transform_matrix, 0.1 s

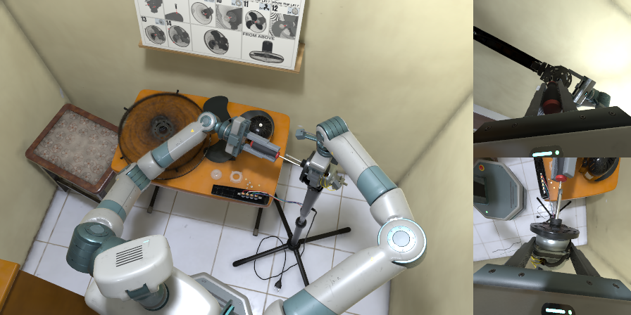R 640 -181 984, 0 -2 -100, 100 -2 0, 81. L 641 -17 953, 1 -100 3, 61 3 79, 30. Base. Camera 37 -263 2259, 36 24 -90, 50 -87 -3
right matrix: 0.019 1.000 -0.001 0.640 1.000 -0.019 -0.020 -0.181 -0.020 0.000 -1.000 0.984; gripper: 0.081
left matrix: 0.794 0.607 0.007 0.641 -0.012 0.027 -1.000 -0.017 -0.607 0.794 0.029 0.953; gripper: 0.030
base: 0.000 0.000 0.000

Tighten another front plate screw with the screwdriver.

right matrix: 0.017 1.000 0.001 0.640 1.000 -0.017 -0.018 -0.181 -0.018 0.002 -1.000 0.984; gripper: 0.071
left matrix: 0.667 0.745 0.012 0.641 -0.012 0.027 -1.000 -0.012 -0.745 0.666 0.027 0.952; gripper: 0.020
